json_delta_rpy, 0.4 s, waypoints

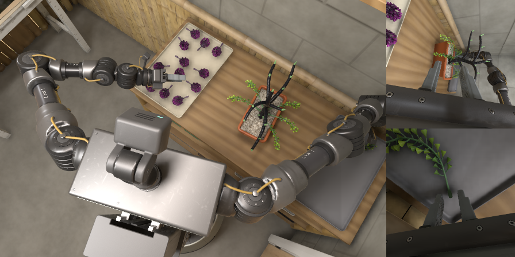R 523 -673 776, 1 1 -100, -64 77 0, 27. L 470 72 990, 37 -86 -36, -18 -44 88, 36. Base. Camera 15 -151 1983, 26 11 -96, 28 -96 -4

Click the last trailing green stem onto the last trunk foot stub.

{"right": {"position": {"x": 0.2, "y": -0.6, "z": -15.3}, "rotation": {"roll": -0.1, "pitch": -0.1, "yaw": 0.0}}, "left": {"position": {"x": -0.4, "y": 0.2, "z": 0.2}}}
